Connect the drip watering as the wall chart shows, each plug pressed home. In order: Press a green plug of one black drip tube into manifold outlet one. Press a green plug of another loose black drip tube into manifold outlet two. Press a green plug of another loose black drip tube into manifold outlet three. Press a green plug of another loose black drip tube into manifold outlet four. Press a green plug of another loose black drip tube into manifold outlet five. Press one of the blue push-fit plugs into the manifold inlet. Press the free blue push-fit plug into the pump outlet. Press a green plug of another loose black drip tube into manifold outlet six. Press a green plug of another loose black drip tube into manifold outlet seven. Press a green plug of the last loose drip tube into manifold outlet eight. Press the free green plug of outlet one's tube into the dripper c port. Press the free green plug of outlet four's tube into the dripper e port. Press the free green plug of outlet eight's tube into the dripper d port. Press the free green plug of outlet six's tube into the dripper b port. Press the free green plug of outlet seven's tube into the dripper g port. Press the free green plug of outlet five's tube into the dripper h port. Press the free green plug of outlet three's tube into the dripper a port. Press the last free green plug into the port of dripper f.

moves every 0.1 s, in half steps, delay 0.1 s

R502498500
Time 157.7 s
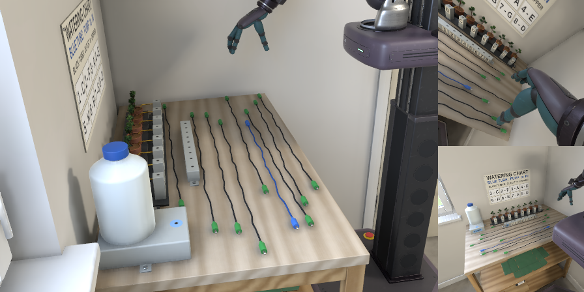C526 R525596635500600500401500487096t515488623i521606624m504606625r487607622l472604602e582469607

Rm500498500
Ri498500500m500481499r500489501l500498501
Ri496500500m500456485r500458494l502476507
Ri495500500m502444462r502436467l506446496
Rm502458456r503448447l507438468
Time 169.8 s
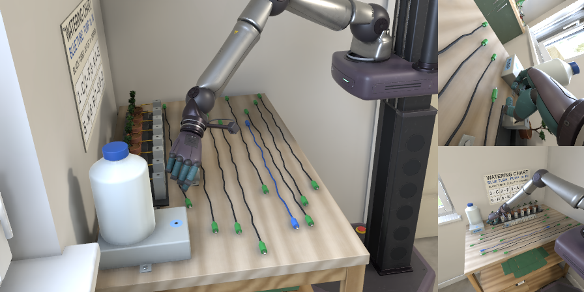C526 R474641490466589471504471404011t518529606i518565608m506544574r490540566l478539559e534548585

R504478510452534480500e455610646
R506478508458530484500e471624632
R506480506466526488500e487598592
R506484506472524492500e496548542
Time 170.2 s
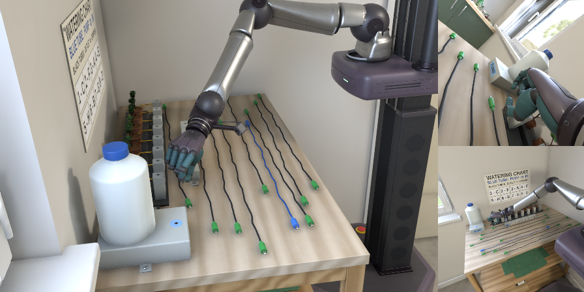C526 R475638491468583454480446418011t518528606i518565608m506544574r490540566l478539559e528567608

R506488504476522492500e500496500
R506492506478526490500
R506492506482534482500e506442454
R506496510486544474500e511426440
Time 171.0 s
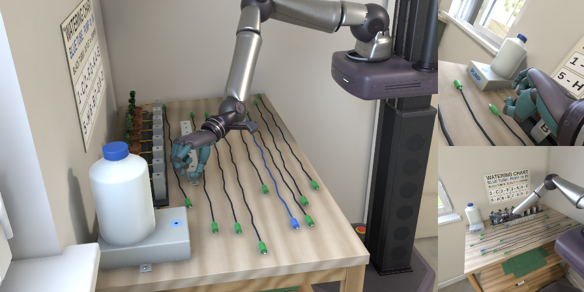C526 R477636493470583453434446448011t518528606i518565608m506544574r490540566l478539559e532549595

R508522508501540446500
R506524506500534452500
R504526506498526462500
R504526504498518474500
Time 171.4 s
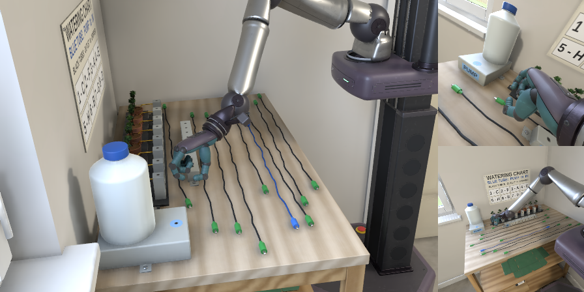C526 R478641494487590458410471466011t518528606i518565608m506544574r490540566l478539559e536542584

R504520504500510486500
R504510502500506494500
hold
hold
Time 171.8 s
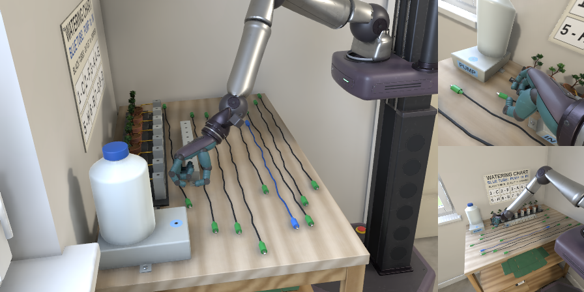C526 R479644494492590458406479472011t518528606i518565608m506544574r490540566l478539559e537542581

hold
R496512492502500494500
R490526484504502488500
R488538480506502484500
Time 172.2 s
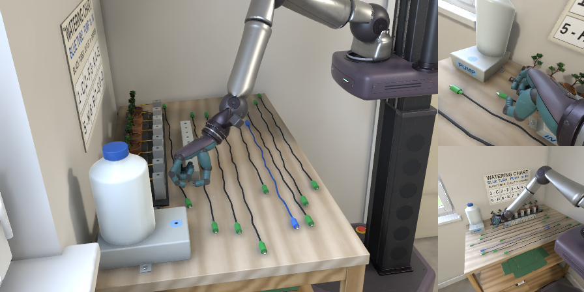C526 R478646493494591458406481473011t518528606i518565608m506544574r490540566l478539559e538543577

R492540482504502486500t500505500i501495500
R496534490
R500530498i501495500
R500518502i500495500
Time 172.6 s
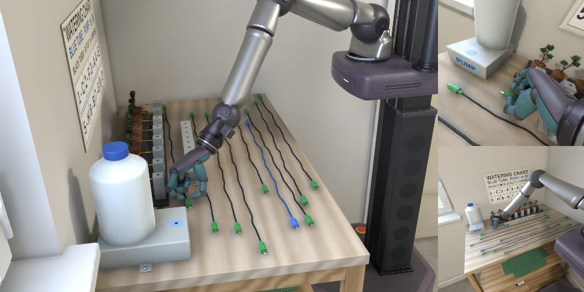C526 R477653490501592460404489473005t518532606i518561608m506544574r490540566l478539559e540547570

R502512504t500501500i500495500
R502504502500500500500i499500500
R502504502t500507496i501492495m500500499r500500498l500500499
Rt502516490i504483488m500500497r500500497l500500497
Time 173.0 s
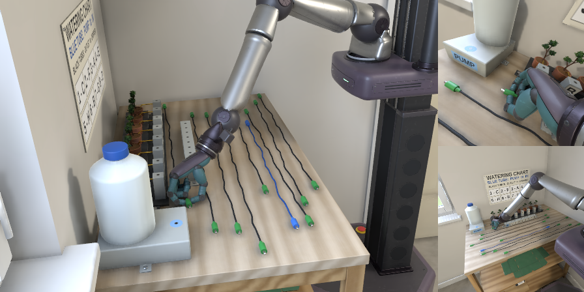C526 R477655490501592460404489473003t518534606i518559608m506544574r490540566l478539559e539548570

Rt503523485i506477482l501500497
Ri505478484m500500497r500500497
Rt502524485i505477483m500500497r500500497l501501498
Ri505477484m500500497l501501498
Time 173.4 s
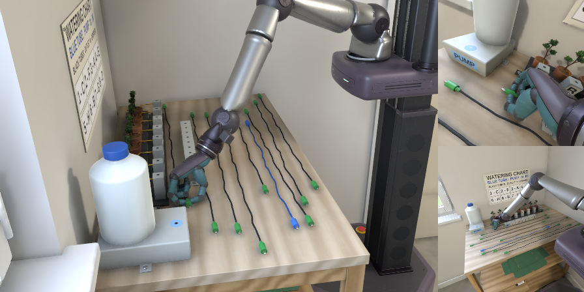C526 R477655490501592460404489473000t519535605i519557607m506544571r490540563l479539556e539548570

Rm500500497r500500497l500500498
Ri505476483m500500497r500500497l500500498
R504498502t502522486i505478484m500500497l500500498
R508484504t502520488i505479486m500500497r500501497l500501498
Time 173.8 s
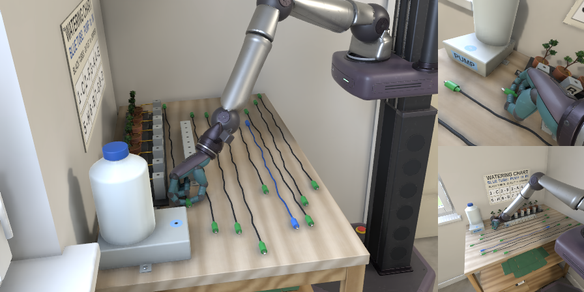C526 R477655490501592460404489473000t519535605i519557608m506544567r490540559l479540554e539548570

R516464510t501518489i504481487m500500497l500501498
R536434526506496504500t501516490i504483488m500501498
R558416545514492512500t500512493i503486491m500501498r500501498l500501498
R571408567528482524500t500507496i502490495m500501498e552380523
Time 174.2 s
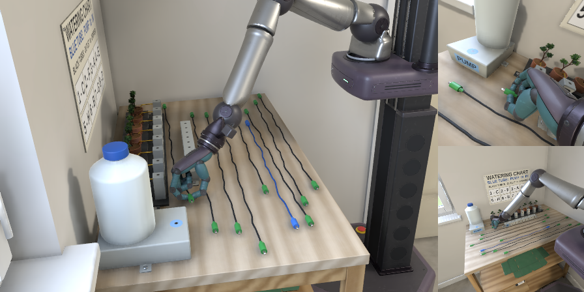C526 R480648493500593462405489472001t518535606i518557608m506544563r490541557l478541551e543537572

R571412583540472536500t500509495i502490494e566380517
R559426591548466544500t500511494i502488493r499502500e574392507
R547440592552464547500t501513493i503487492e576412495
R533456590554466547500t501514492i502485490m500500501l500500501e568434487
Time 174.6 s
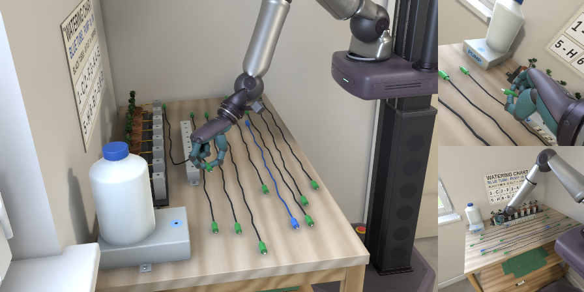C526 R491634507484597483414478453001t517534606i521557608m506545562r490542556l478542550e554518575

R519466586556466547500t502516491i501484490
R505478582556466545500
R491488578558466543500
R477500570558466541500t502511494i502488493r500500499
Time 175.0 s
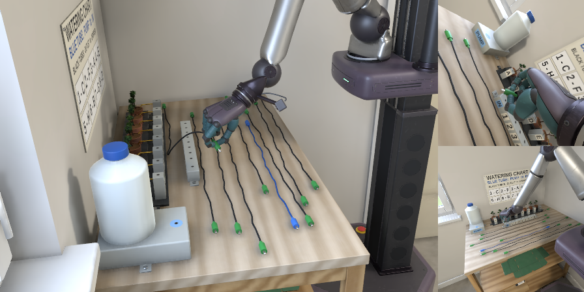C526 R493628523457590510434476429001t517535606i519557608m506545563r490543556l478542551e563511572

R463508562558464539500t501507497i501492496m500500499l500500499
R451516551552466535500t501506497i501493496
R444520539544470532500l501500500
R446520525532478526500
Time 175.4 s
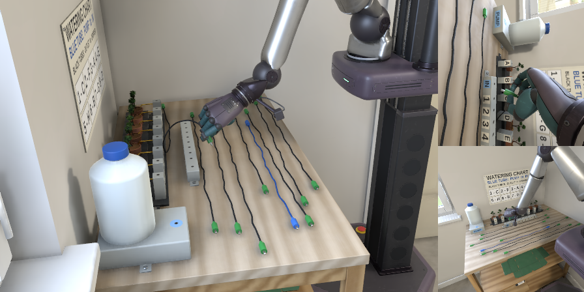C526 R485629534435571526455491411002t518534606i518557608m506545562r490543555l478542550e562515567

R454518514522484520500t501507496i502492495m500500501
R468514510512492512500t501506497i502493496
R480508506506496506500
R490502504i501493496
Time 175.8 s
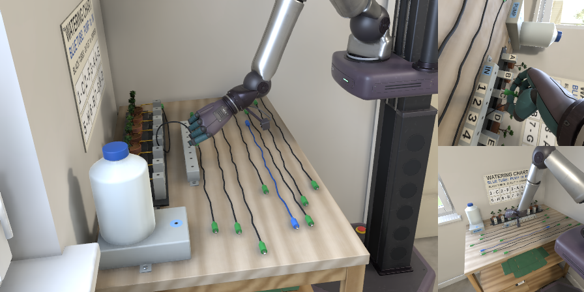C526 R477632536425560529464499407002t518534606i519557608m506545563r490543555l478542550e559520564

R494500502502498502500
hold
hold
hold
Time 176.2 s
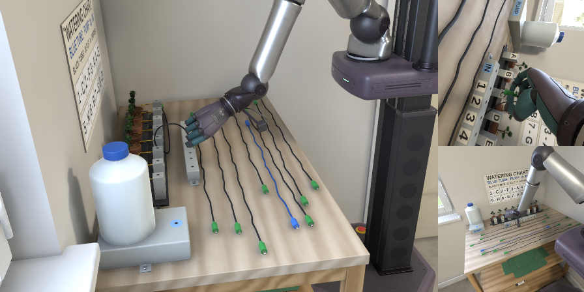C526 R476632536424558529465500406002t518534606i519557608m506545563r490543555l478542550e559520564

hold
R502504502500500510500
R500510502502500522500
R500518502504500532500
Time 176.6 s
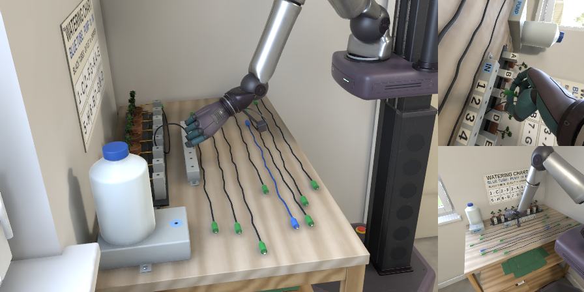C526 R476633536422556529465499406002t518534606i519557608m506545563r490543555l478542550e558522562

R500520502506502534500
R500522504506502530500
R500524502504502524500
R500520504502500516500
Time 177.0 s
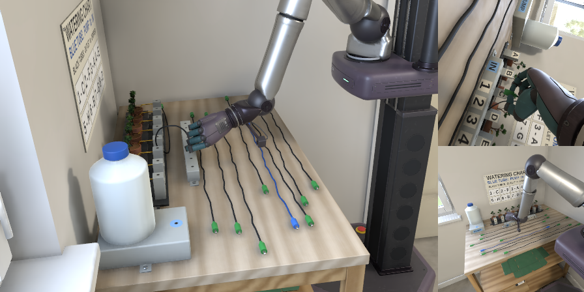C526 R475636536414540531464496407002t518534606i519557608m506545563r490543555l478542550e557532554

R500514502
R502508502
R502506502
R502506502
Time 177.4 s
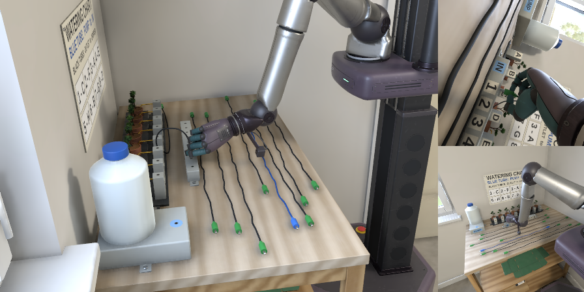C526 R475639536412535531465495407002t518534606i519557608m506545563r490543555l478542550e557535552

R502508502
R504510504
R506512506502500500500
R506510506t501508496i501491495
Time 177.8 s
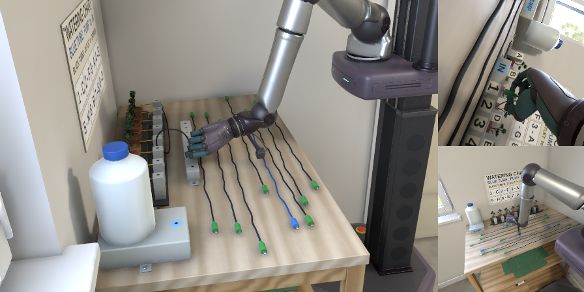C526 R475640536412535531465495407002t517534606i519557608m506545563r490543555l478542550e556536552

Rt502510495i502490494
Rt502511494i502488493
Rt503513494i503486492
Rt503514493i501484490
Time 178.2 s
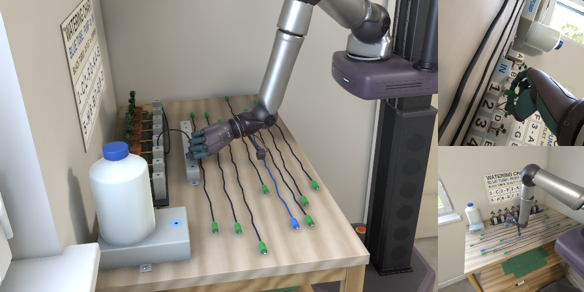C526 R475640536411534531465495406002t517535605i521558608m506545563r490543555l478542550e556537552

Rt504515492i502484489
hold
Ri504484489
R504508506500504498500t505523486i506478483
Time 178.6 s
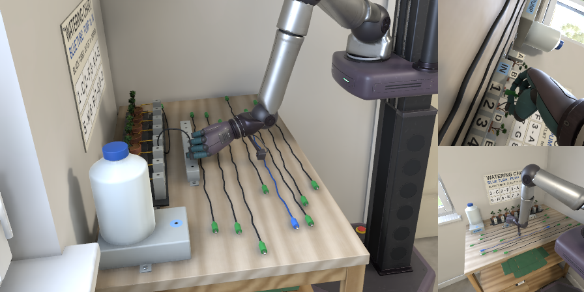C526 R475640537412534532465495407001t516535605i518557608m506545563r490543555l478542550e556537552

R504516510500508496500t505524485i506477482
R506524512500516496500t505525484i506475481
R506528512500524494500
R508528510500536494500
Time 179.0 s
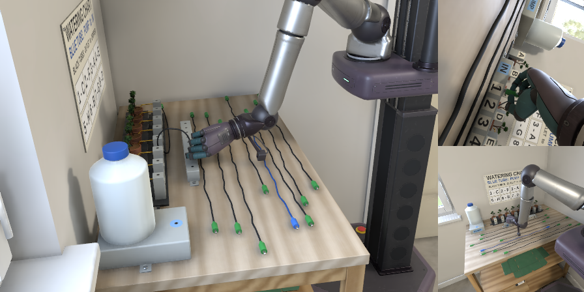C526 R475641537414535536459495409000t516536605i518558608m506545563r490543555l478542550e557538551

R510528508502546494500e514526472
R512528508502540496500
R512524508502524496500
hold
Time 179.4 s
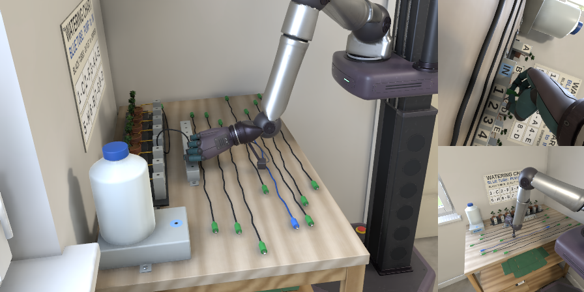C526 R475643538425537555439494421000t515537605i518559608m506545563r490543555l478542550e559540547

hold
R510520512
hold
Rt506520486i506475483
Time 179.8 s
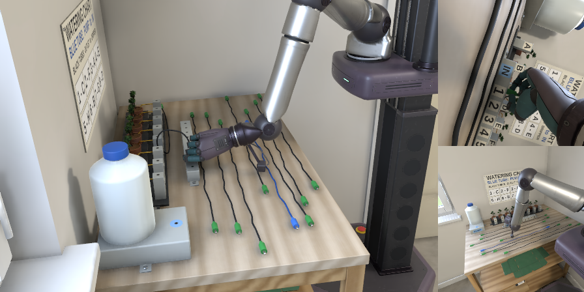C526 R476643538426537556438494422000t514538605i518559609m506545563r490543555l478542550e559540547

R504508504t503510495i503487494
R496494494t500499500i500499500
R492488490t500497500i499502500
Rt500496500i498505500
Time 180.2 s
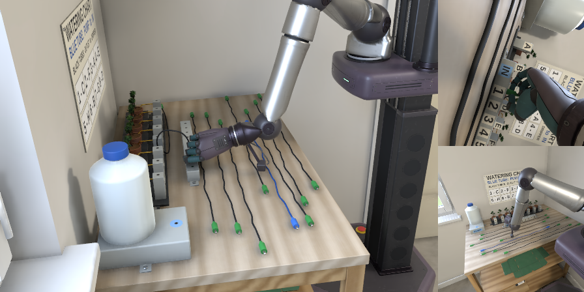C526 R475642537427538557437496422002t514535606i519559609m506545563r490543555l478542550e559539547

R496490494t501494500i498508499m500499504r500499502l500499501
R502494494t501494500i499505499m500498507r500498506l501498505
R512494490t502494500m500498508r500499504l500498504
R522494486m500500506r500499507l501498506
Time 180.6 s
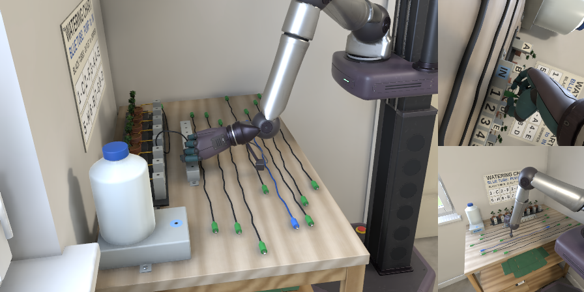C526 R475641536427538557438496422011t516528606i517566608m506543568r490541559l478540553e560539547

R530488482t501500500m500501505
R532482480r500499505l501500504
R524482484t500502500m500500502r500500502l500500502
R514488492r500500501
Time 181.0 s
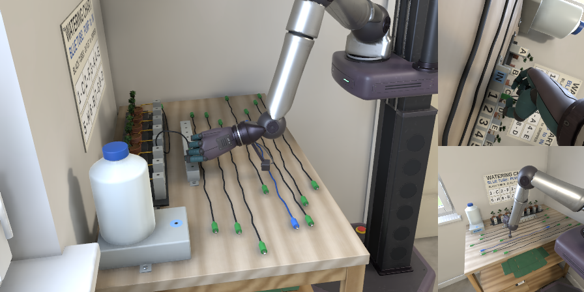C526 R479639532427538557438496422013t517527606i517566608m506544574r490540565l479539558e563536546

Rl500500501
Ri500499500
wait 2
R506482494498502498500
R512460482494506492500
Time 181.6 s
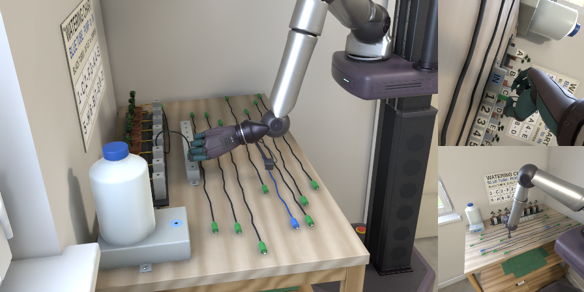C526 R480639531427538557438496422011t517528606i517565608m506543574r490541566l478539560e563536546

R518444462482514480500
R521444442470522464500
R521454426458528454500
R521468416449530451500
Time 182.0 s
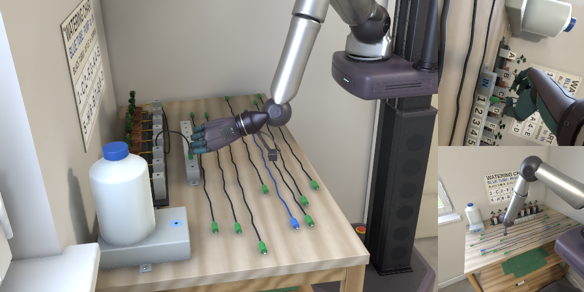C526 R483631524439554558430496429011t517528606i517565608m506543574r490541566l478539560e566525551

R521480414445532451500
R521490414442534453500
R519498414440534457500
R519506414438534461500
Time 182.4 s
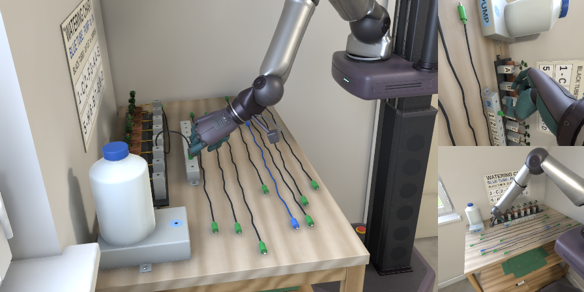C526 R488629508469585543416498445011t517528606i517565608m506543574r490541566l478539560e560524558

R519514416438534465500
R521520416436534469500
R521526412434534473500
R521534410432534477500
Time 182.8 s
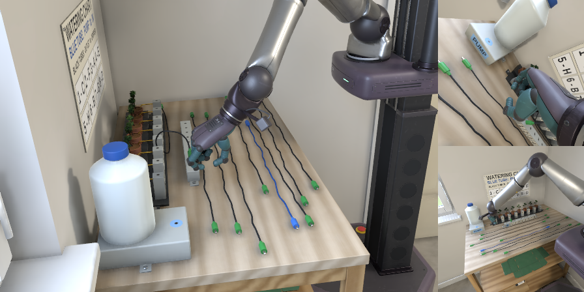C526 R492633491495599510406499465011t517528606i517565608m506543574r490541566l478539560e555529560

R521542414436532481500
R521546420440528485500e516540452
R519546434454522490500
R515542450468514494500
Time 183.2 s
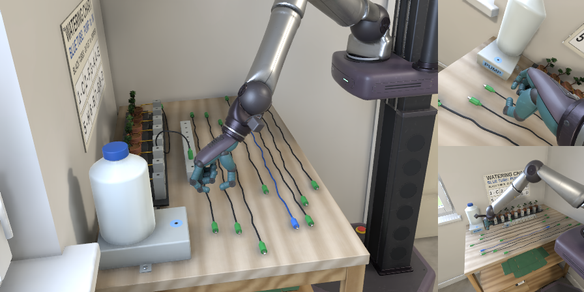C526 R495640474504596472401500483011t517528606i517565608m506543574r490541566l478539560e556536553

R510528468482508498500
hold
R502502498
hold
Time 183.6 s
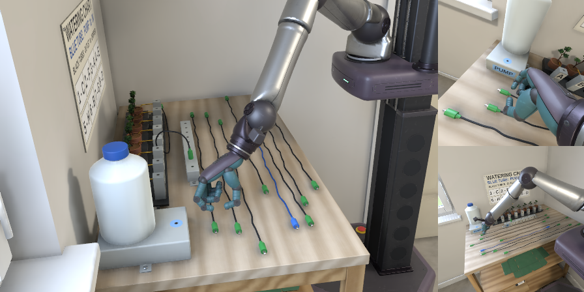C526 R497645468504592462401500488011t517528606i517565608m506543574r490541566l478539560e558539549

hold
R494512494
R486524486
R484538484
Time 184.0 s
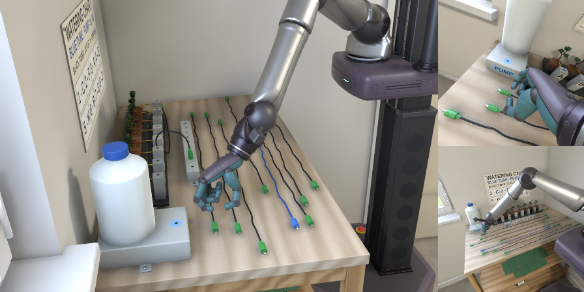C526 R496646467504592462401500488011t517528606i517565608m506543574r490541566l478539560e557542548

R486540486t501505500i501495500
R494536494
R498528498t500504500i500495500
R502518502t500502500i500495500
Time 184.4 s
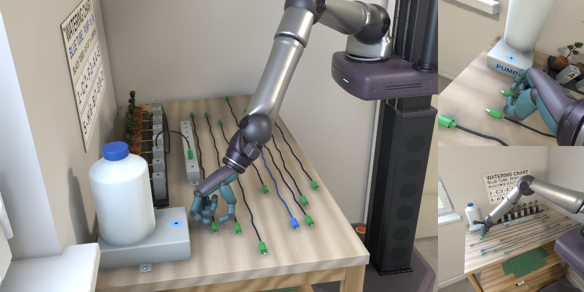C526 R494653465504593462401500488005t518532606i518561608m506543574r490541566l478539560e555549547

R502512502i501495500
R502506502i500497500
Rt501507496i502492495m500500499r500500499l500500499
Rt502517490i503484489m500500497r500500497l501500497
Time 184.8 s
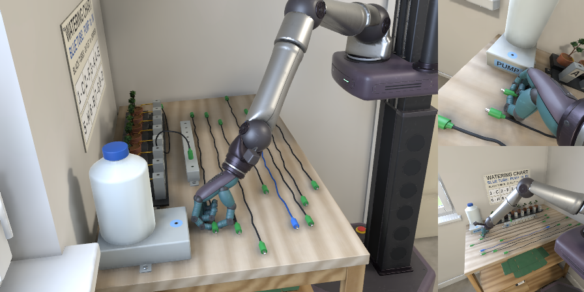C526 R493655464504592462401499488003t518533606i518558608m506543574r490541566l478539560e555550546

Rt503524484i505478483
Rt503523486m500500497r500500497l501501497
Rt503524485i505477484m500500497r500500497l501501497
Rm500500497
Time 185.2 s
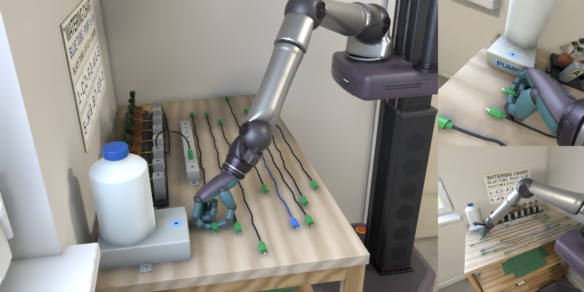C526 R494655464504592462401500488000t518535605i519557607m506543571r490541562l479540556e555551546

Rm500500497r500500497l500500498
Rm500500497r500501497l500500498
R502498504t503522485i505478484m500500497l500500498
R502482506t503520487i505480486m500500497r500501497l500501498
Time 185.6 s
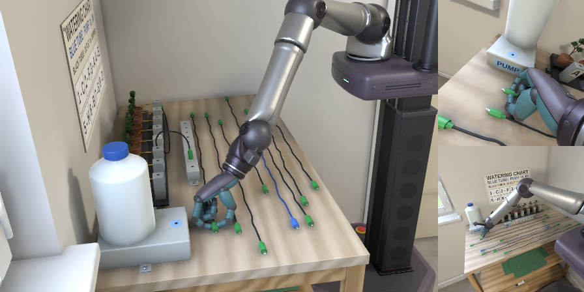C526 R494655464504592462401499488000t518535605i519557607m507544567r490541559l479540553e555551546

R500462514500498500500t502518489i504481488m500500497
R496436536506490504500t502517490i504482489m500501498r500501498l500501499
R495422558514482510500l500501499e496422542
R493424574526474524500t502516490i504483489m500501499r500501499e522414524
